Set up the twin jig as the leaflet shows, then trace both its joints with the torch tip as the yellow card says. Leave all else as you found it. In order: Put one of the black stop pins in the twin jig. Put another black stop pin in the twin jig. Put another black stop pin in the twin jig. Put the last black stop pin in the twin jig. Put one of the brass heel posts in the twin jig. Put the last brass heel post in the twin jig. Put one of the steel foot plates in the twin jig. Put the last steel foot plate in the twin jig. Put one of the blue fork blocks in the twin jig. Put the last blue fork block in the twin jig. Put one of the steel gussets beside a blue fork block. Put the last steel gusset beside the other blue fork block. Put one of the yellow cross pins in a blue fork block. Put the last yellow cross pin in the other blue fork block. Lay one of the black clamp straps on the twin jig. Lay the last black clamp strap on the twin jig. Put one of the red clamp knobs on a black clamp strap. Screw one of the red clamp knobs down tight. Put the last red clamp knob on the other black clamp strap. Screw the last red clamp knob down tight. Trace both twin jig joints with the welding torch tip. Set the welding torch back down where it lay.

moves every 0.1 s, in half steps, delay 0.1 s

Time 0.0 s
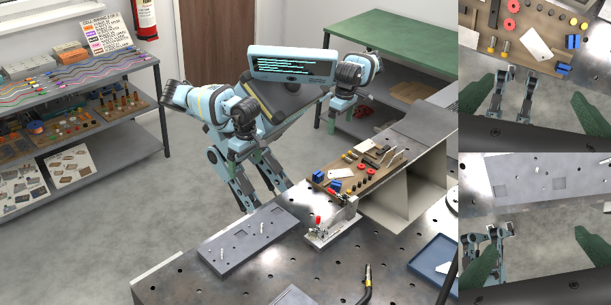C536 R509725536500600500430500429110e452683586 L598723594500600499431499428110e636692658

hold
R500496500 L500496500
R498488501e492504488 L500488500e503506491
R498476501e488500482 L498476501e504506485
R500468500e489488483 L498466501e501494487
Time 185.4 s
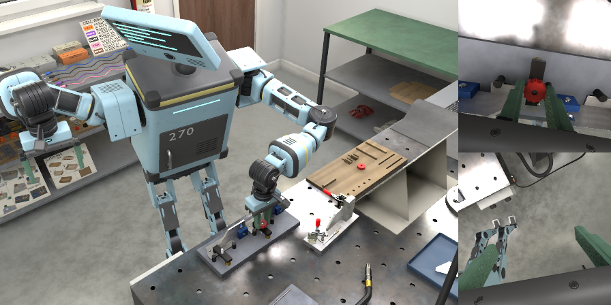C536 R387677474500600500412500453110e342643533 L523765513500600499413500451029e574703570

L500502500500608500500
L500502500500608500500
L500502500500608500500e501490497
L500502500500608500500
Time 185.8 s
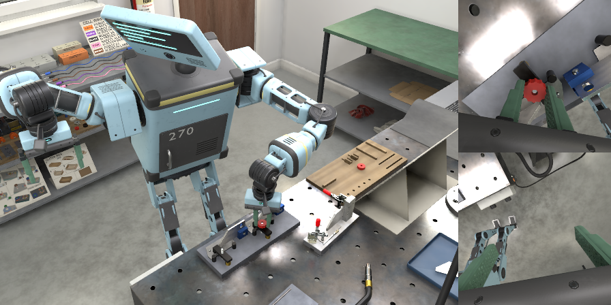C536 R387676474500600500412500453110e342642533 L523765513500600499404500530029e574701570

L500502500500608500500
L500502500500608500500e499490498
L500502500500610500500
L500502500500610500500
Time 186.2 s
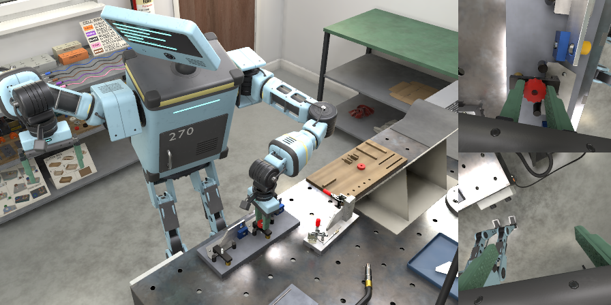C536 R387676474500600500412500453110e342642533 L523765513500600499466501594029e574698569

L500502500500608500500
L500502500500606500500e501490497
L500502500500606500500
L500502500500608500500
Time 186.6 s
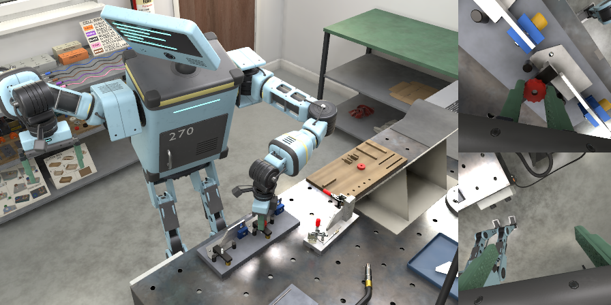C536 R387676474500600500412500453110e342642533 L523765512500600499536500593029e574697569

L500502500500610500500e499492498
L500502500500608500500
L500502500500608500500
L500502500500608500500
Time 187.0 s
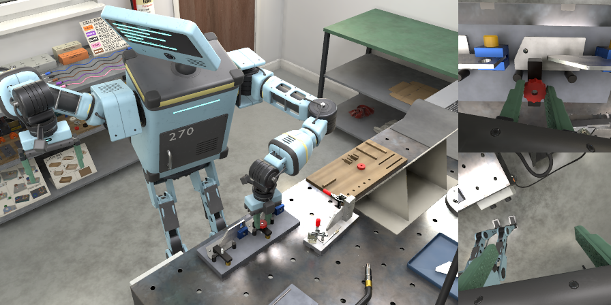C536 R387676474500600500412500453110e342643533 L523765512500600499593500537029e574695568

L500502500500600500500e499492498
L500502500500562500500
L500502500500522500500
L500502500500504500500
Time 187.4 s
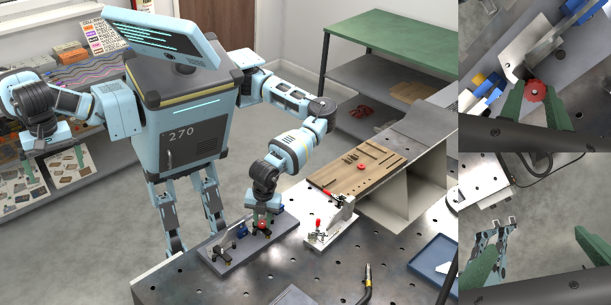C536 R387676474500600500412500453110e342642533 L523765512500600499595500470029e574694568

hold
L500502500500500500510
L500502500500500500506
L500500500500492500500
